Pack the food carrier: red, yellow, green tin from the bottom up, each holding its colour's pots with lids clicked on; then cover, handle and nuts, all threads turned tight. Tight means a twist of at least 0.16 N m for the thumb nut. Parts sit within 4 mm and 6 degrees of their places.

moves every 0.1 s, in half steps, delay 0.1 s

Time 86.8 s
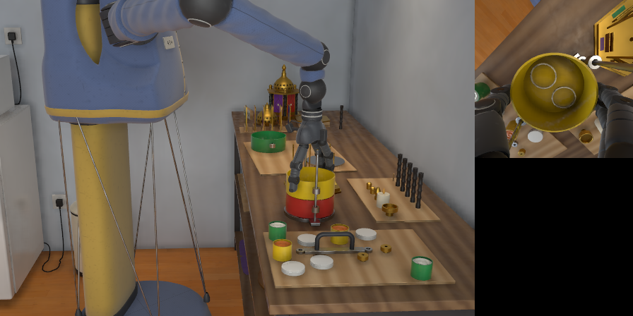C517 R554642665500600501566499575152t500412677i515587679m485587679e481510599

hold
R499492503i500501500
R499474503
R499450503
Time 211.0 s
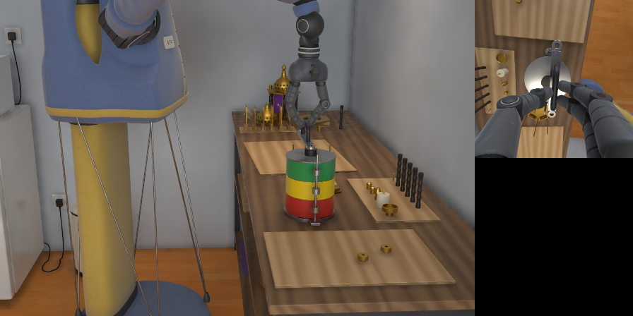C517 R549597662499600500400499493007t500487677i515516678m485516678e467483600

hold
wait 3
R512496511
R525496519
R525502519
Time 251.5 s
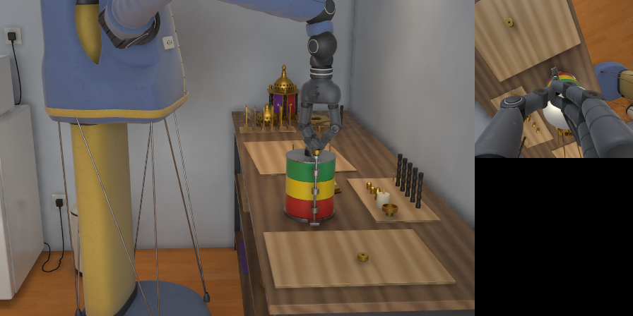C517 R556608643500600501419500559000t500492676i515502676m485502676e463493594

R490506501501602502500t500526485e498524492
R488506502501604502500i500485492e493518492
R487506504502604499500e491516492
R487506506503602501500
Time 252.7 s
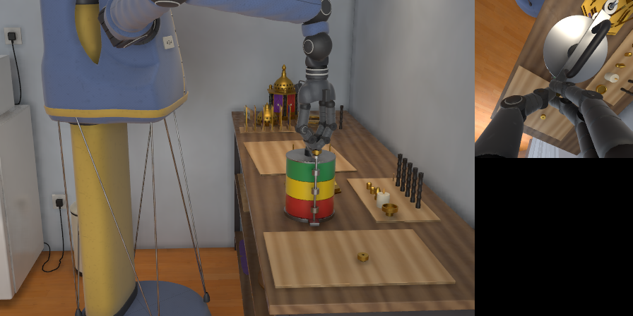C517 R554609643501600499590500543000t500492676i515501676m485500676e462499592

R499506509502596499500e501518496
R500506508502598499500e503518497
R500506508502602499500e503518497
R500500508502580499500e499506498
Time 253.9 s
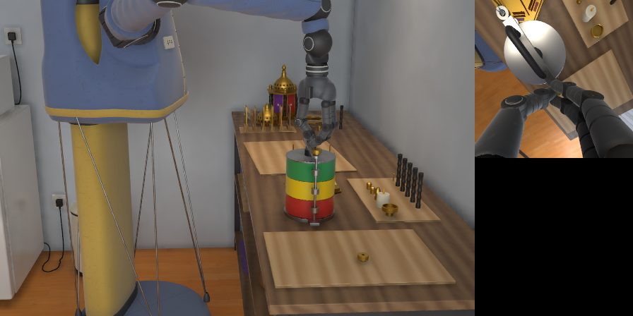C517 R554607644501600499582499442000t500493676i515503676m485503677e462499592

R498496501498422501500t500512494i500493497e497500499
R497498499498406501500t500509495i500495498m500495498e498494501
R497498499500404500500t500505497i500499499m500499499
R497498499500404500500t500501499i500501501m500502501e496494501
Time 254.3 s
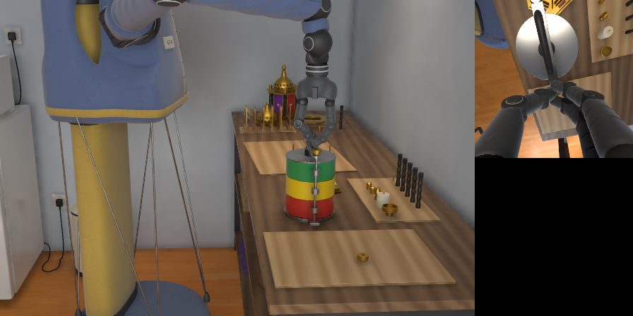C517 R554607644501600500600499494000t500494676i515503676m485503676e461498592

R497498499498404501500t500499500i500503501m500503501
R500496500498404501500
R500496500500404500500e501496502
R502496499500402500500
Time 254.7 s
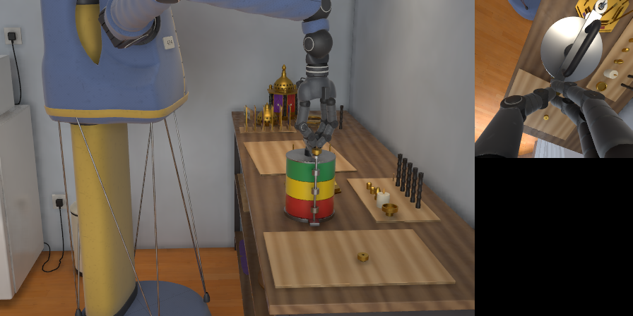C517 R554607643501600500585499552000t500492676i515505677m485504677e461497592

R503496501500402500500
R501498502498404501500e503496501
R501498502497404499500e504488505
R503496501497404499500
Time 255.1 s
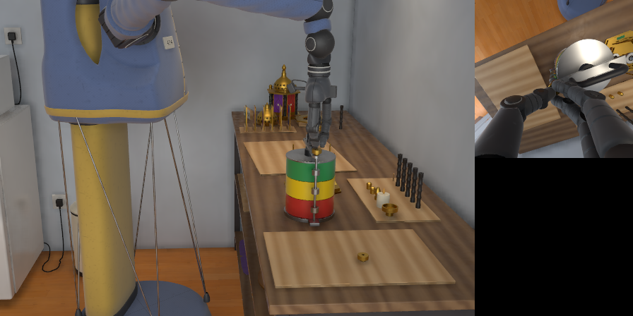C517 R555607643500600501523499597000t500492676i515505677m485505677e462494593

R503496503500402500500m500502500
R501498504500402500500t500493500i500507501m500508501e506492505
R501498504500400500500t500485500i500515501m500516501
R502496506498400501500t500482501i500518501m500518501e509486508
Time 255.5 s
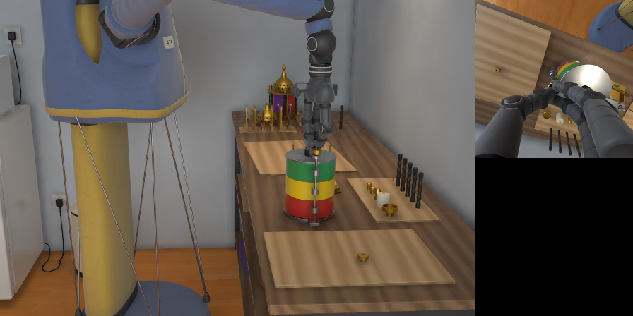C517 R555607643500600501461499592000t500491676i515507677m485507677e462493594

R500496506498398501500t500488501
R500496506499398498500e504488507
R500498506500398500500
R498496507498398501500i500500499m500499500
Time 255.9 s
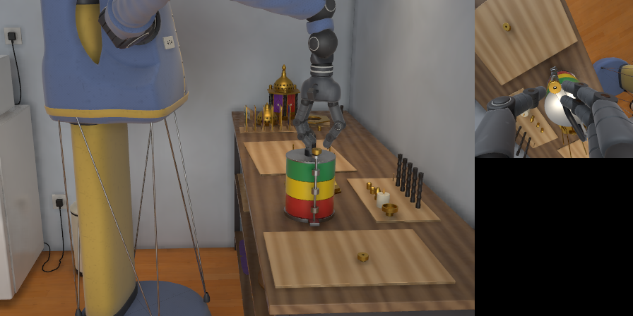C517 R556607643499600501409499542027t500474677i515524678m485524678e464489596

R498496507497400499500i500499500m500499500e504488505
R497496505499400498500
R497496505500398500500e502488506
R495498506500398500500
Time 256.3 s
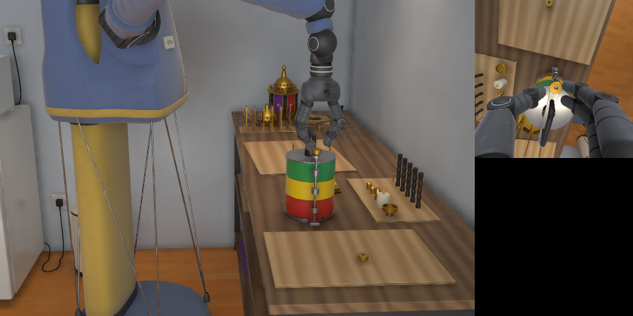C517 R556607644499600500404499470028t500474677i515524678m485524678e465486597

R495496506498400501500e502488506
R495498506498410501500
R497506503500444500500
R496516499e499526490
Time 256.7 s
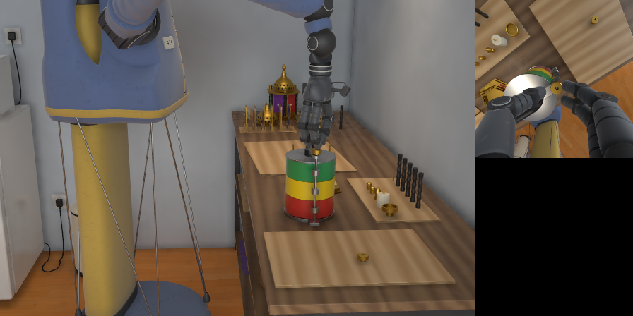C517 R555607645499600499447499415027t500474677i515524678m485524678e465483599

R497518499e502538487
R498516501e503532489
R499508503e502520493
R497502503
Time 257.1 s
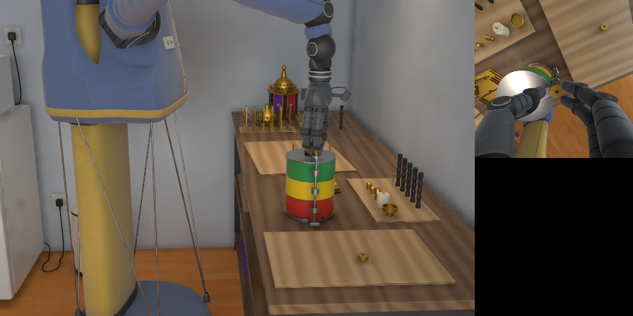C517 R555611644499600500455499411027t500474677i515524678m485524678e465488597

R497498505
hold
R499498503
Ri500500499
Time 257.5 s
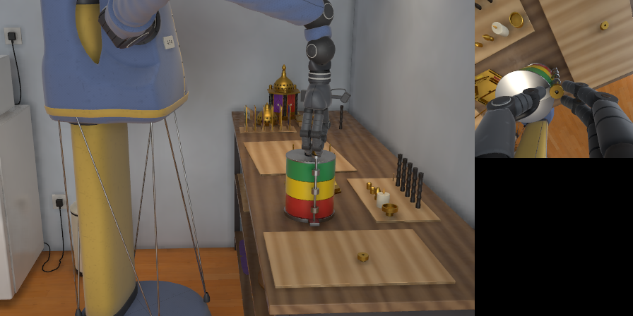C517 R555612644499600500455499411028t500474677i515524678m485524678e465489597

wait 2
Rt500505500i500496500m500495500
hold
Rt500505500i500501500m500495500
Rt500505500m500499500
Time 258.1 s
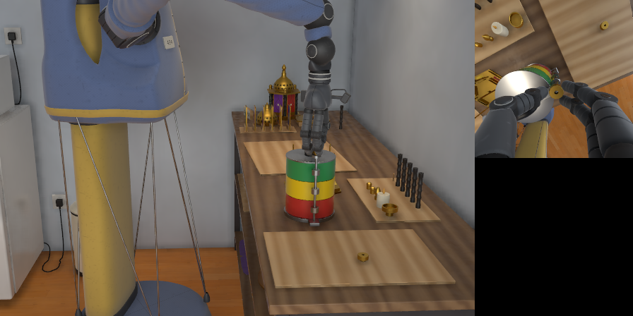C517 R555612644499600500455499411021t500478677i515523678m485521678e465489597

Rt500505500
Rt500502499i500498500m500497499
Rt500505498i500495499m500493498
Rt500507497i500492498m500490497
R499496503500504500500t500508497
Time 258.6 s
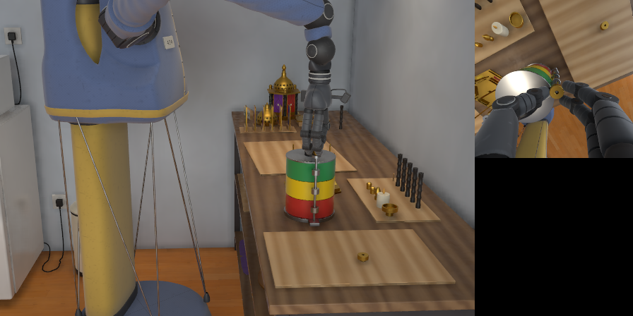C517 R555612644499600500455499411018t500481677i515523678m485520678e465489597

R499496503500526500500t500509496i500493498m500491497
R501496502500548500500
R501496502500558500500t500510496i500493498
R498496501500558500500t500510496i500492498m500493498e499508498
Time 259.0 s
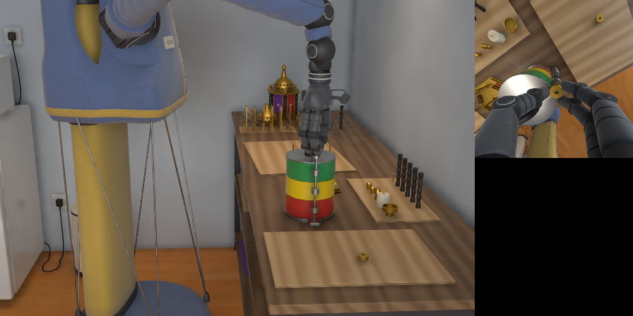C517 R555612644499600500440499420016t500482676i515522678m485517678e466490596

R499496503500550500500t500512496i500492498m500491497
R497496503500540500500t500513495i500492498m500490497
R497496503500526500500t500514494i500492497m500489496
R497496503500514500500
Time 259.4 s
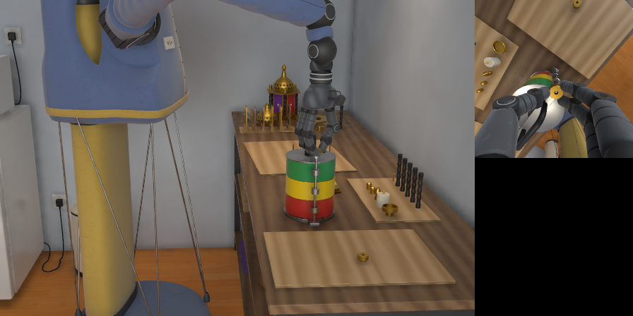C517 R556612644499600500414499449014t500482676i515520677m485517678e465492596

hold
R495496506500502500500
hold
hold
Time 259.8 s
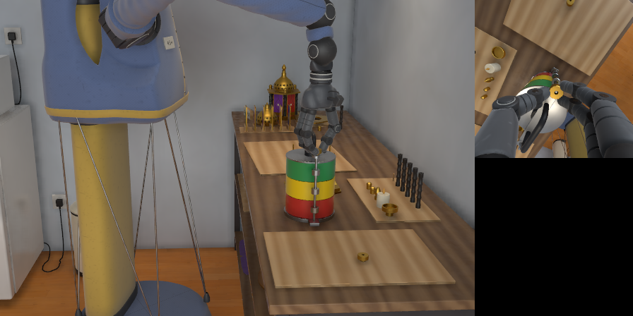C517 R556612644499600500412499452014t500482676i515520677m485518678e465492596

R495496504500528500500
R497496503500554500500e499510496
R495496504500554500500
R495496504500544500500
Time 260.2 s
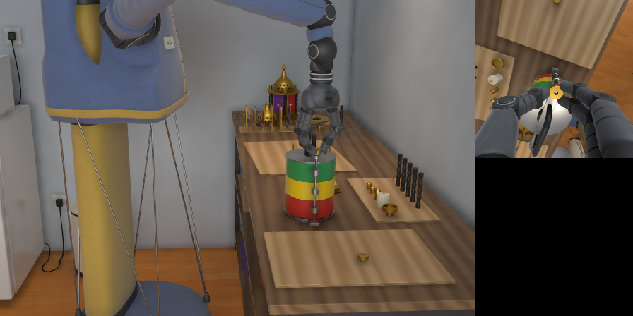C517 R556612644499600500404499473014t500482676i515520677m485518678e465492595

R495496504500530500500
R497496505500516500500
R498496507500508500500
R496496508
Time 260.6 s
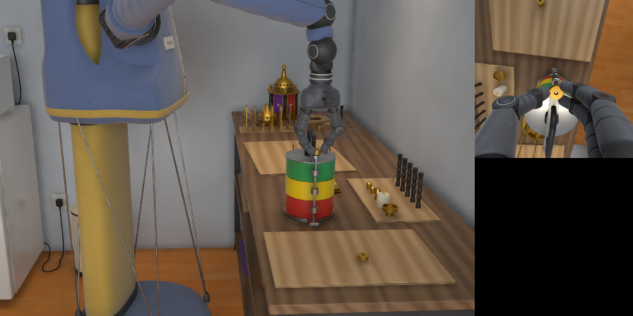C517 R556612643499600500400499491015t500482676i515519677m485519678e465493595

hold
hold
hold
R497498503500508500500
R496498501500514500500
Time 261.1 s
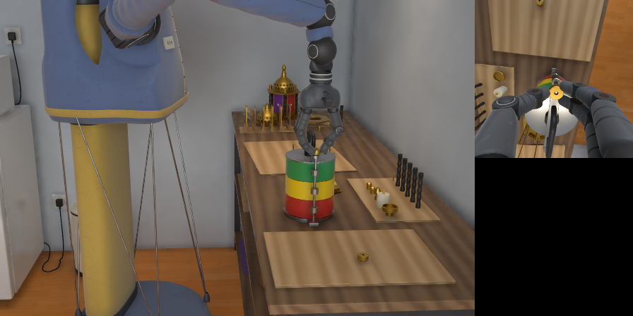C517 R556612643499600500400499492015t500482676i515519677m485519678e465494595

R496498501500518500500t500513495i500494498m500486495
R496498501500520500500
R497498503500518500500e499502498
R497498503500514500500
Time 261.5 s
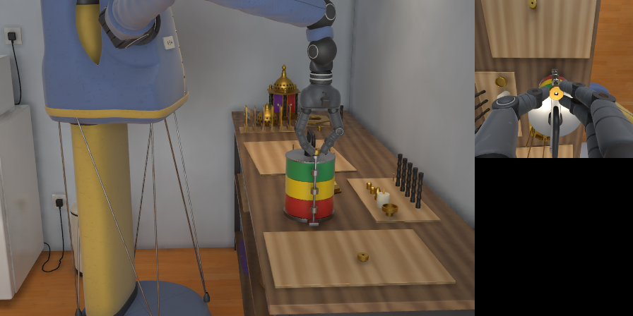C517 R556612643499600500400499503015t500481676i515518677m485521678e465494595

hold
hold
R497498505500502500500t500514494i500497499m500484494
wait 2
Rt500507497i500498499m500491497
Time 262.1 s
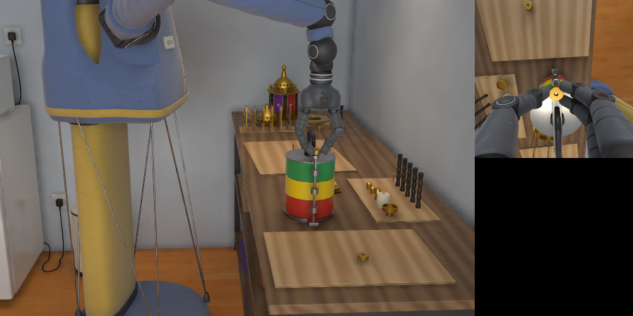C517 R555612642499600500400499508017t500480677i515517677m485522678e464494595

Rt500500501i500499500m500499500
Rt500499500i500502500m500501500
Rt500498500i500503500m500503500
Rt500497499i500505500m500504500
Rt500496500i500505500m500504500
R497496505t500497500i500504500m500502500
hold
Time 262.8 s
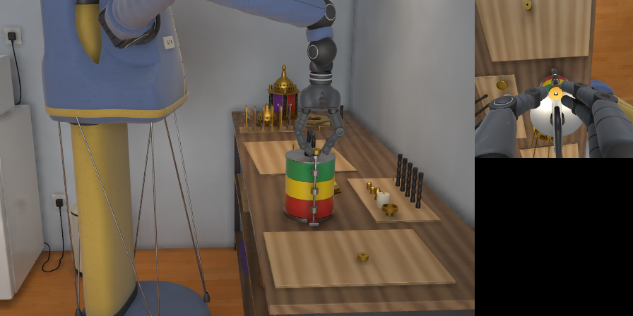C517 R555612643499600500400499508024t500477676i515522677m485525679e465494595

Rt500496500i500503501m500501500
Ri500502501
R499496503
hold
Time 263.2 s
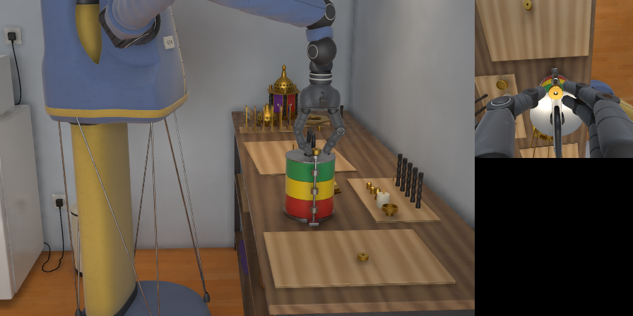C517 R555612643499600500400499508030t500473677i515525678m485527679e464494595

R498482501t500501500i500499500m500498499
R497462497500498500500
R499464475500492500500t500497500i500504500m500503500
R499494442500482500500t500496500e476506489
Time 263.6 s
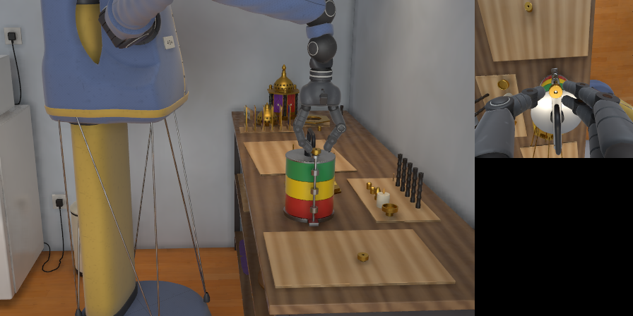C517 R555608642499600500400499507030t500473677i515525678m485526678e463493594

R498526415500474500500e474520485
R500548406498472501500e478528484
R505558408497472499500e488532487
R511560413497472499500e497530490
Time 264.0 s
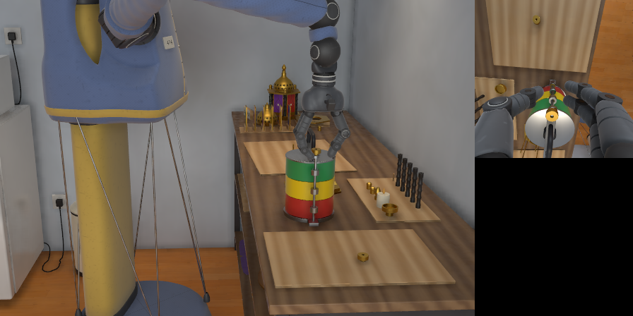C517 R555612627499600501400499491038t500469677i515529678m485529678e458496592

R517560415497472499500e509530495
R526560416497472499500e523528501
R535562418497472499500e536526508
R545562423499472498500e550526514
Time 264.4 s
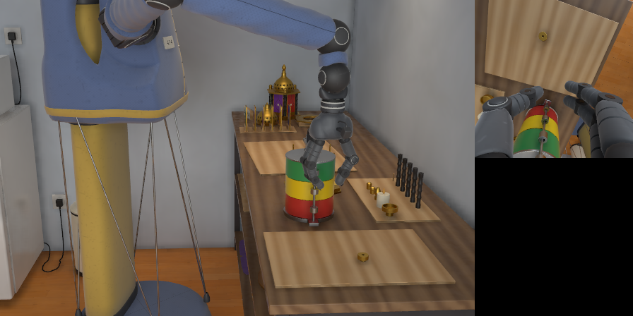C517 R559626608498600500404499471038t500469677i515529678m485529678e460501591

R551562428499472498500e560526519
R556558430497472499500
R552554438497474499500e563540522
R545548448497478497500e550560514
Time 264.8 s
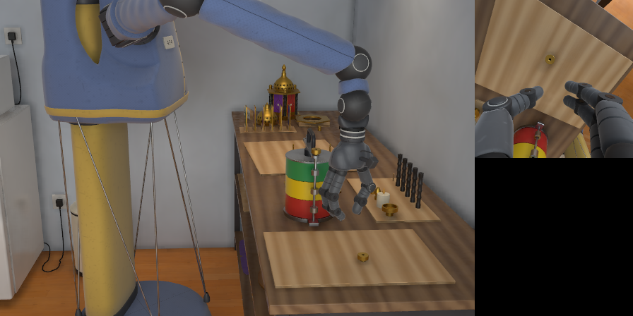C517 R570639591498600501412499452038t500469677i515529678m485529678e472505595

R530540463497486497500e529560506
R516530483497492497500e520552502
R504518499
hold
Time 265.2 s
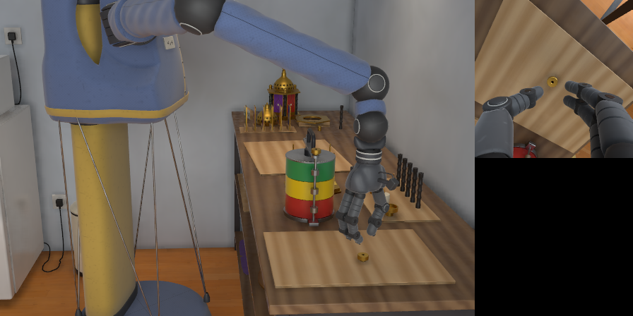C517 R577650582499600500419499442038t500469677i515529678m485529678e478516596

hold
R501496502500500500500
hold
R499496503
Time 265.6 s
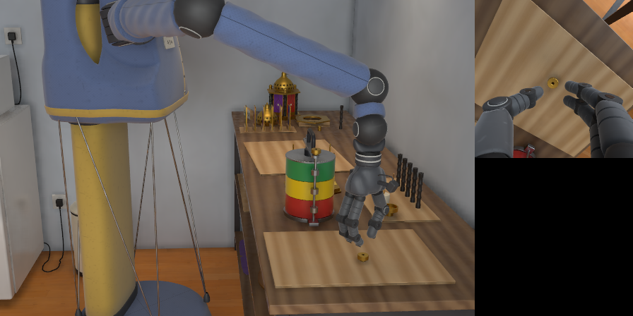C517 R577650583499600500419499442038t500469677i515529678m485529678e479516596

hold
hold
hold
hold
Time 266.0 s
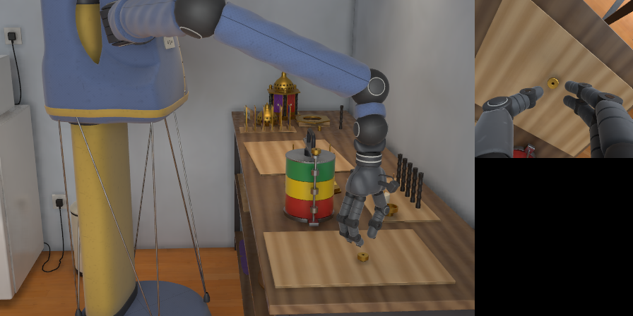C517 R577650583499600500419499442038t500469677i515529678m485529678e478516596

R499516504e511530503
R502534506e511550501
R499544504e508556500
R501538504e509554501
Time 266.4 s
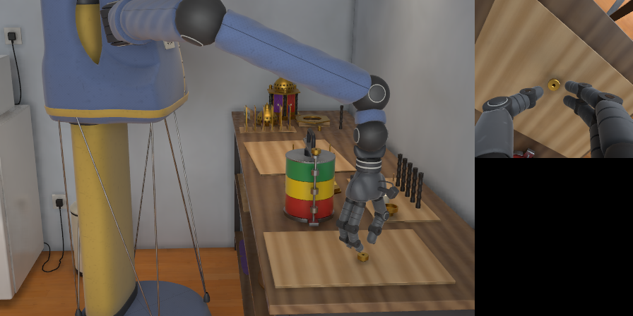C517 R577655583499600500419499442038t500469677i515529678m485529678e479521596

R499530504
R497522505
R499514503
R498510501
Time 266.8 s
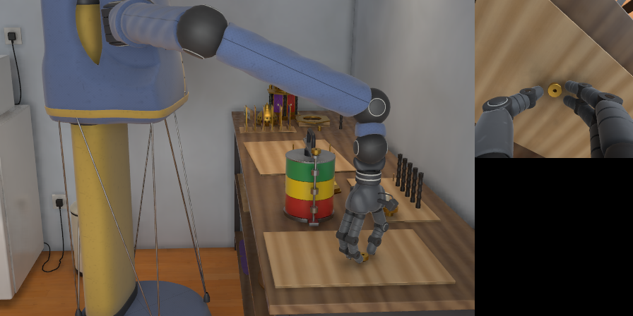C517 R577662584499600500419499442038t500469677i515529678m485529678e480528596

R498504501
hold
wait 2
R499498503t500504500i500496500m500496500
Rt500505500m500495500
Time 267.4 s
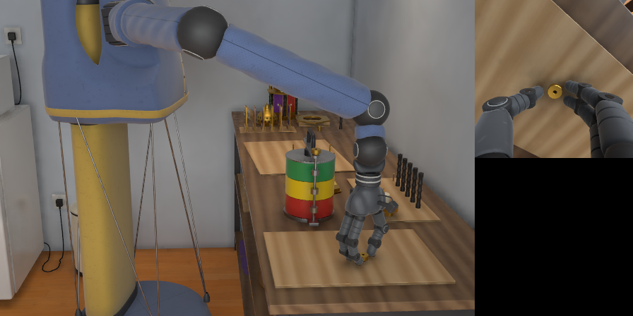C517 R577663584499600500419499442038t500469676i515529678m485529678e480529596

Ri500496500m500495500
R496498501t500505500i500496500m500495500
Rt500505500i500496500m500495500
Rt500505500i500496500m500495500
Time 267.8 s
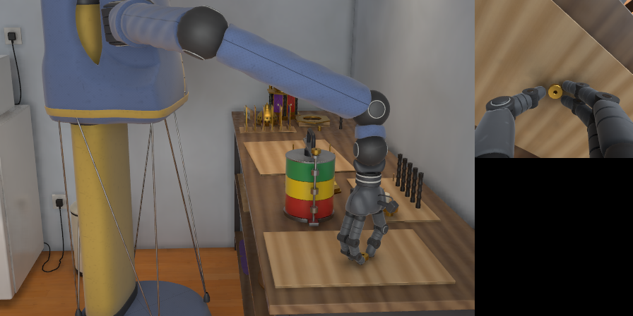C517 R578663584499600500419499442027t500474677i515524678m485524678e480528596

Rt500505500i500496500m500495500
Rt500505500i500496500m500495500
Rt500501500i500501500m500495500
R496498501t500499500i500501500m500494500
